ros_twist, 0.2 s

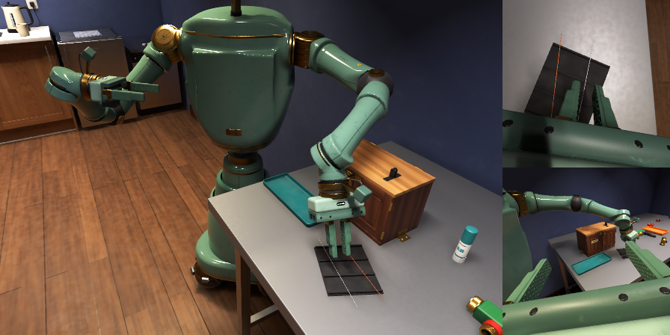R 459 -149 1168, -14 99 -9, 98 15 16, 110. L 671 354 916, 44 18 -88, 39 -92 1, 20. Camera 1214 256 1450, -84 -15 -53, -18 98 0

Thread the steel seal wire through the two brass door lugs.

right_twist: {linear: {x: 0.000, y: 0.000, z: 0.000}, angular: {x: 0.00, y: 0.00, z: 0.00}}
right_gripper: {position: 0.110}
left_twist: {linear: {x: 0.003, y: 0.002, z: -0.011}, angular: {x: 0.00, y: 0.00, z: 0.00}}
left_gripper: {position: 0.020}
